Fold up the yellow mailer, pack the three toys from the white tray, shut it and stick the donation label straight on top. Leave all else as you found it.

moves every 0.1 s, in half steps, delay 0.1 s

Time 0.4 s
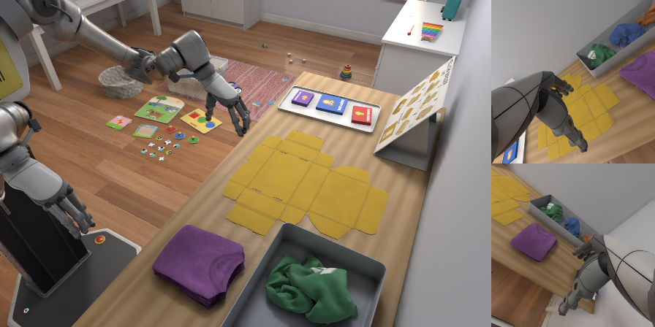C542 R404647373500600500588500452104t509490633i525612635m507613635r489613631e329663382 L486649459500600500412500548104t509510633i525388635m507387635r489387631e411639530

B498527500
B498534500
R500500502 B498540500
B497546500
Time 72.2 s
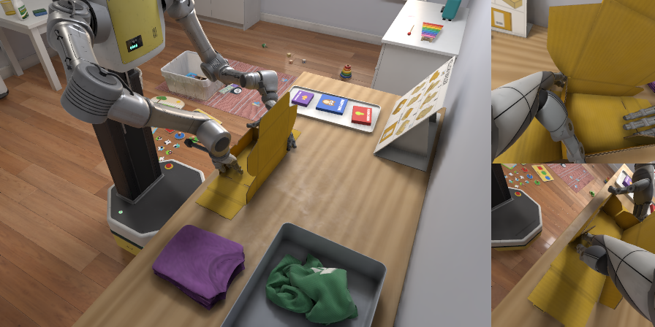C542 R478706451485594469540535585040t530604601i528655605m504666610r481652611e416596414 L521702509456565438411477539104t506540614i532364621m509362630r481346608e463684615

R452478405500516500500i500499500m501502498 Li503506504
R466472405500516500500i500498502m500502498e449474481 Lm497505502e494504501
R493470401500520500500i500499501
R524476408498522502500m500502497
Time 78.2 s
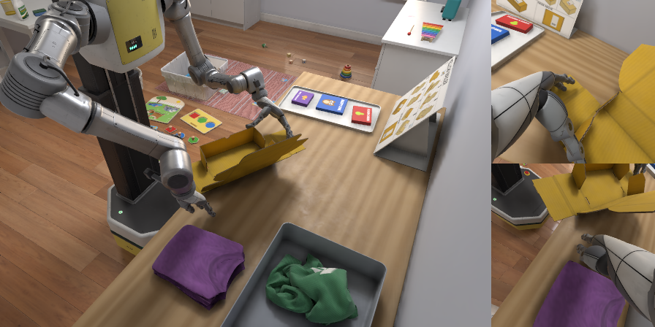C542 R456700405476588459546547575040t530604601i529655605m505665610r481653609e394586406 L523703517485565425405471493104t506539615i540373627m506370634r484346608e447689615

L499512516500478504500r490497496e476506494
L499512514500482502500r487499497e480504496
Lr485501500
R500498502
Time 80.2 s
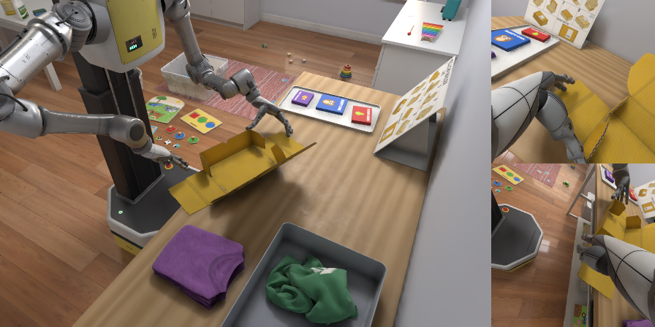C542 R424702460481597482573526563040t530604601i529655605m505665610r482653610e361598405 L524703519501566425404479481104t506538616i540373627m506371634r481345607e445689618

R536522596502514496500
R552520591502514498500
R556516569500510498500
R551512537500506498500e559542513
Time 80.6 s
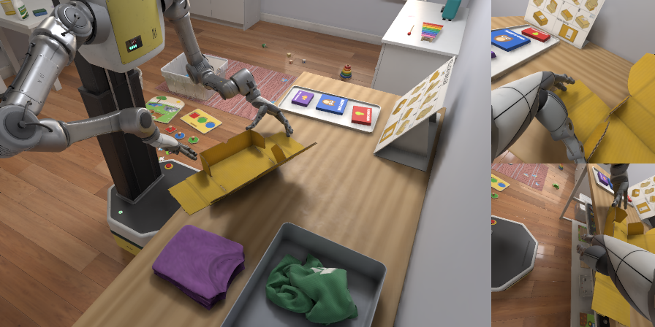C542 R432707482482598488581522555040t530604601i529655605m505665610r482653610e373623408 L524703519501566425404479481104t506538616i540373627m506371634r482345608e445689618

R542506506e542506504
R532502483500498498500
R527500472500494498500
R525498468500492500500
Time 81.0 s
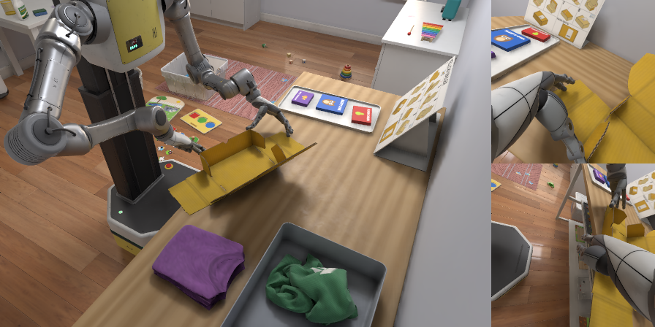C542 R440709482483598488581521554040t530604601i529655605m505665610r482653610e379621408 L524703519501566425404479481104t506538616i540373627m506371634r482345608e445689618

R525498468500492500500
R525498468500492500500
R525498468500492500500
R527498468500492500500
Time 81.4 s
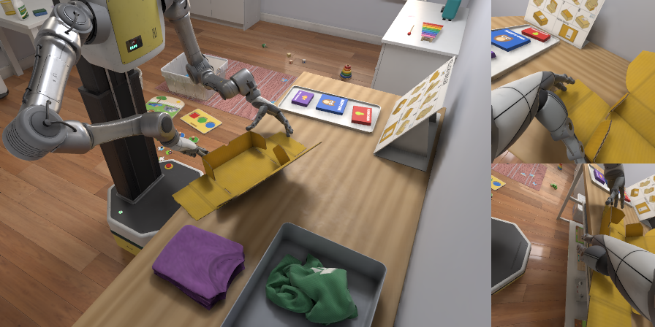C542 R445709476483598487578521559040t530604601i529655605m505665610r482653610e381617407 L524703519501566425404479480104t506538616i540373627m506371634r482345608e445689618

R529498472500492500500
R528498474500492500500
R526498476500492500500
R526498478500492500500
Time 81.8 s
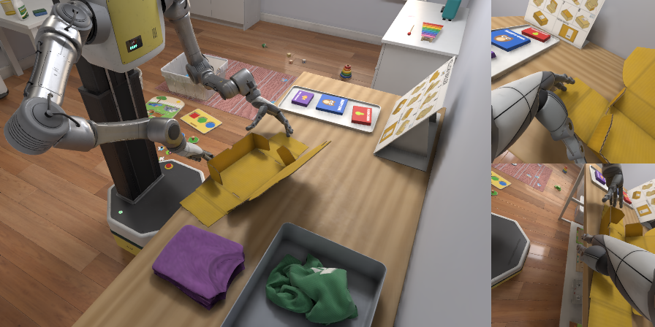C542 R451709469484598486574521563040t530604601i529655605m505665610r482653610e386611406 L524703519501566425404479480104t506538616i540373627m506371634r482345608e445689618

R520498484
R509498493498498500500
hold
hold
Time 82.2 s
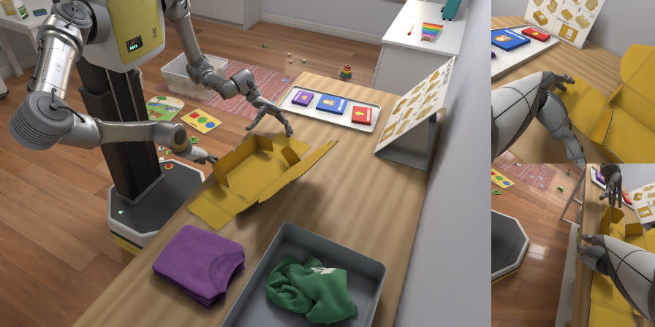C542 R455709465484598486572521566040t530604601i529655605m505665610r482653610e389608406 L524703519501566425404479480104t506538616i540373627m506371634r482345608e445689618

hold
hold
L500498504
L499498506
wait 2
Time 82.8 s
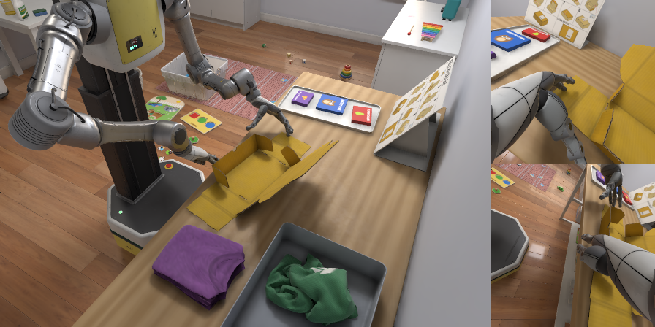C542 R455709465484598485572521566040t530604601i529655605m505665610r482653610e389608406 L524703520501566425404479480104t506538616i540373627m506371634r482345608e444689618

R500498502
hold
R481492488500498500500 L496478502500500498500t500497501i485505502m500507496r507531518
R447482461498494502500 L494444503500502498500t501494505
R433476446498494504500 L490432501504506498500t501491508
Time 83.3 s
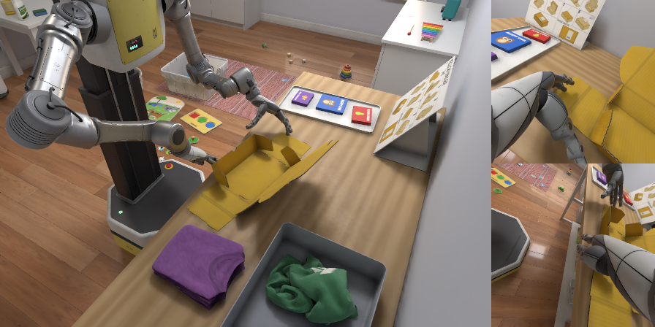C542 R450707462484598484570522568040t530604601i529655605m505665610r482653610e384604405 L524698520501566425404479481104t506535618i528377629m506377631r487369623e445689618

R442478453498494504500e461442492 L489452493510512499500t501488509e548490500
R457484462498496504500 L491474487512518497500t501488507
R465486465498496504500 L493482487512520497500t500489505i500505502m500503500r500501500
R471484461498496504500 L491482487514520497500t499506497i500499500m501500500
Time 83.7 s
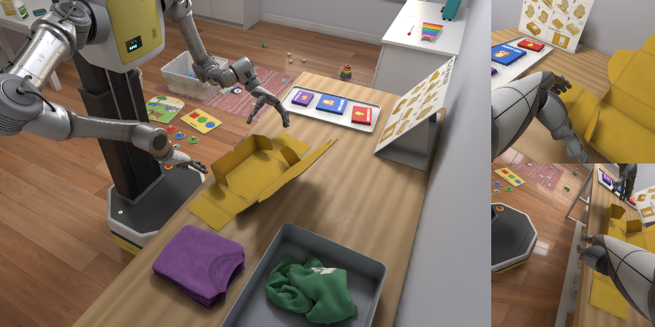C542 R441704453483597483568524569040t530604601i529655605m505665610r482653610e378596404 L522692518495571430402482488104t507522627i525378629m506378630r488376626e452687618

R482484456496496504500 L487484483516520497500t500503499i500499500
R492484453496496504500 L488486481516522497500t500500499i500497499m500498500
R496486451495498506500 L490490481516524497500t500497500
R504488454495498506500 L489490483516524495500t500497500
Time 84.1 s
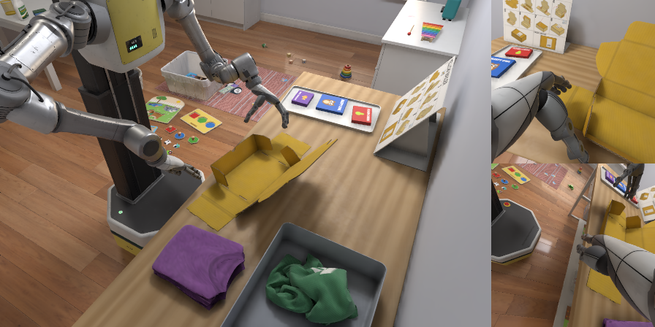C542 R438701443482596480565527571040t530604601i529655605m505665610r482653610e374588404 L519689515487579440401485501104t507523627i525378629m507378630r488377626e461685617

R518490457496498504500 L487488483516524495500t499495502i500504501m500502500
R526492460496498504500 L488488481516522497500t500498501i500500499m501500500
R527492462 L488488481516522497500t500499500i500499499m500500499
R531494463498498504500e540484504 L488490481516524497500m500499500
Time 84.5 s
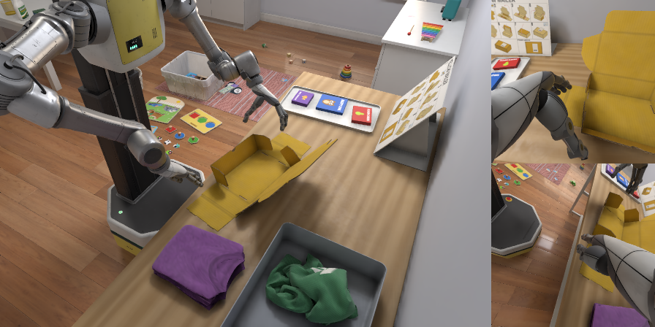C542 R442700434480595477563530571040t530604601i529655605m505665610r482653610e377583404 L517688511480586453402486516104t508519628i525379629m507378630r488377626e471681614

R539498465e546490504 L488488481516524495500i500499500
R545500470496500502500e554496507 L488488481516522495500
R547500470e548502506 L488490481518522498500
R542502474 L486490481518524498500
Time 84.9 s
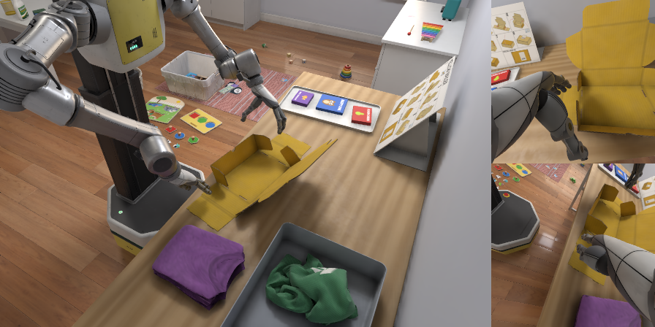C542 R450700426479595476563532571040t530604601i529655605m505665610r482653610e386581405 L514686507476592468406486530104t508520627i525377629m506377630r488377626e479676609

R534508481498500502500 L486488481516524497500
R525512486 L486488481516522497500
R525512486 L486488481516522495500
R521514490 L486488481516522495500
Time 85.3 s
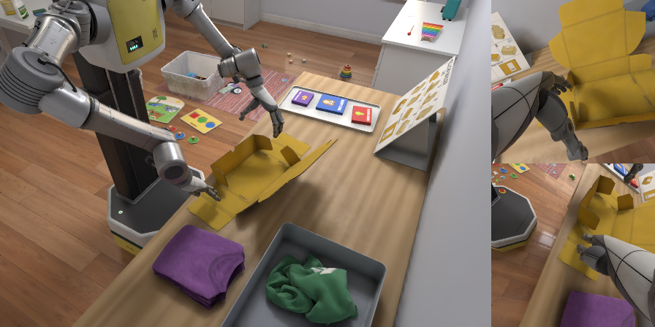C542 R457702421477594475562533571040t530604601i529655605m505665610r482653610e393583406 L511684503474595484412483543104t508520627i525377629m506377630r488377626e487671603

R512516499 L486490481516524497500e533468469
R504520504 L486490481516524497500
R499520506 L486490481516522497500
R499518506 L486492481514522497500
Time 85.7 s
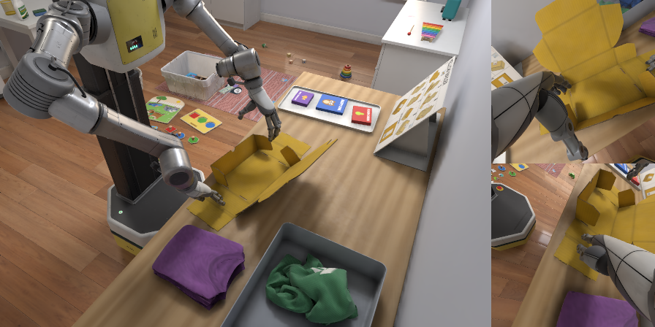C542 R460706421477594475562534571040t530604601i529655605m505665610r482653610e396586407 L508683499475597500420479556104t508520627i525377629m506377630r488377626e493665596

R500512504 L486494481512524497500
R500508504 L488494481512524495500
R500510504 L488496481512524497500
R501512506 L490500481510526497500
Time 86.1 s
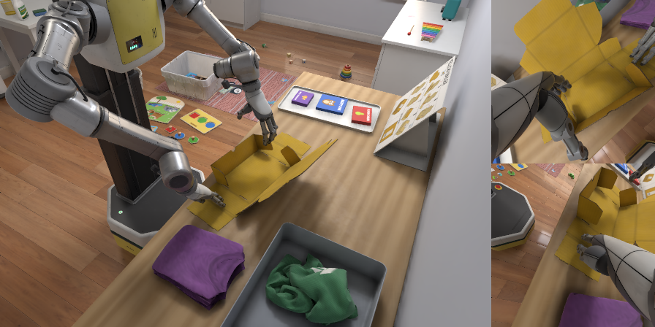C542 R460709421479595476563532571041t530604601i529655605m505667608r482653610e397589407 L505682495479597516431474567104t508520627i525377629m506377630r488377626e498658587

R500514504 L492508481506526499500
R500514504m500497504 L492512481502526500500
R500516504 L492512479500528500500
Rr499503495 L492522479500528500500
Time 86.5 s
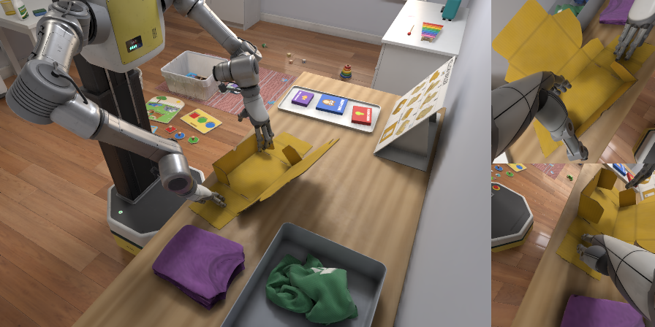C542 R461710421481596477564530571042t530604601i529655605m505669605r482654609e397590407 L504684490484596523445472579104t508520627i525377629m506377630r488377626e499656584

R498512504m500494507r499503495 L494538481500526500500
Rm499494508r499503494 L497552486498520500500
Rm499493508 L498562496498510500500
Rm499492509r499501497 L500568502
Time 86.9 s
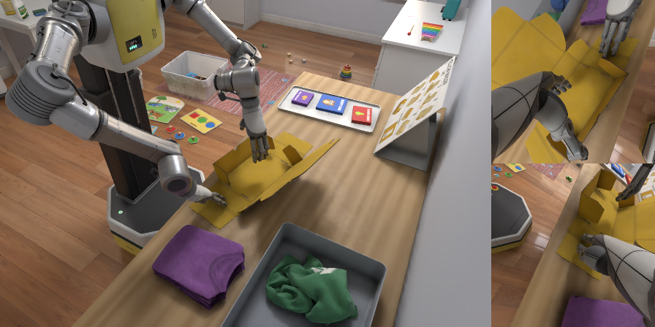C542 R461710421482596478564528572042t530604601i529655605m505670605r481656606e396591407 L503693487488596525457472586104t508520627i525377629m506377630r488377626e499656583

Rm500491511r500501500 L500570504
Rm500491510r500499503 L502560500
Rm500490511r500499501 L504542496
Rm500492510r500499501 L508526495
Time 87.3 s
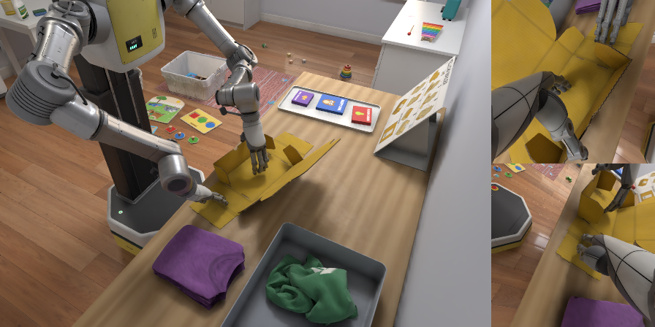C542 R461710422482596478564528572042t530604601i529655605m505669606r481656606e396591407 L503707487487596525457472586104t508520627i525377629m506377630r488377626e494661584

Rm500489512 L513518493
L512522495
R498512500m501491510 L514526495t500498501m499494500
R504514502493496511500m501490511 L514528505502496502500m498490499
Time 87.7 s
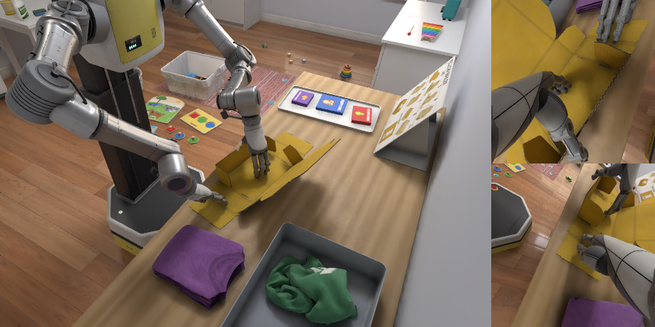C542 R461710422482596478564529571041t530604601i529655605m503668607r481656605e397591407 L505708485489597524457474587104t508521627i525378629m508386630r488377626e494661583

R515514509493492511500m502488512 L510528523504492502500m498487499
R524512518493488511500m502488512 L509526539506486503500t500498501m497486499
R528514523491488511500m502490510e555506517 L510524549508484505500m496486500e501510532
R530516525491486513500e561504517 L512524551510484505500m495490501
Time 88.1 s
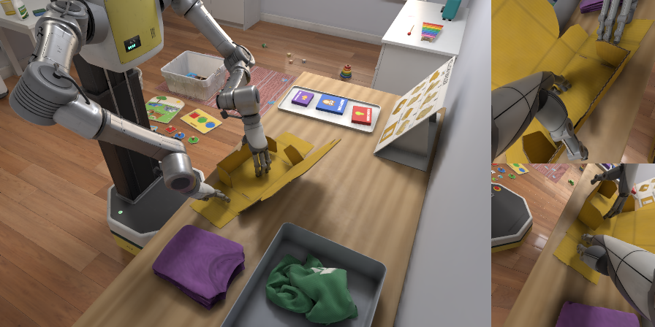C542 R465709424485596478560527575038t530604601i529655605m504662614r481656605e400592408 L505709489489597519452478585104t508519628i525377629m511374627r488377626e494663588

R528518527489486513500 L510522551512484505500m494496502
R526518524489488515500m503496504 L506522547511484507500t500501500m493503504
R520518522489488515500m503497503 L504520541513486509500m492510506
R518518520489490515500m503498502 L503520536513488509500i500502501m491515507
